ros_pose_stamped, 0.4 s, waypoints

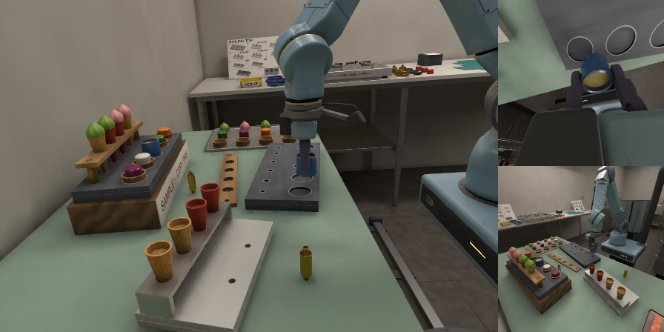R 464 30 945, -1 1 -100, -16 -99 0, 40. Base. Camera 531 637 1186, 6 -93 -37, -100 -3 -8
pose: {position: {x: 0.4638, y: 0.0299, z: 0.9448}, orientation: {x: -0.997, y: 0.081, z: 0.003, w: 0.002}}
gripper: {position: 0.0398}
base: {forward: 0.0000, left: 0.0000, turn_left: 0.000}

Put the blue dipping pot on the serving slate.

pose: {position: {x: 0.4605, y: -0.0554, z: 0.9381}, orientation: {x: -0.997, y: 0.081, z: 0.003, w: 0.001}}
gripper: {position: 0.0359}
base: {forward: 0.0000, left: -0.0003, turn_left: 0.000}
